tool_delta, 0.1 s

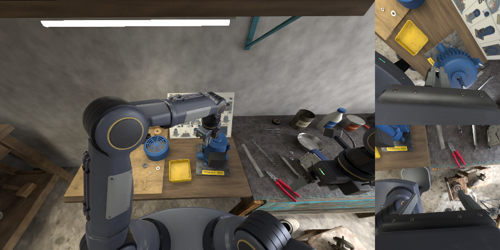R 373 404 133, 0 100 0, 100 0 3, 104. L 89 501 364, 0 100 0, 70 0 72, 9. Base. Camera 1576, 0 73 69, 100 0 0

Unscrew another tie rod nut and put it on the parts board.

R500500500 L501500500500500443491 B500500500
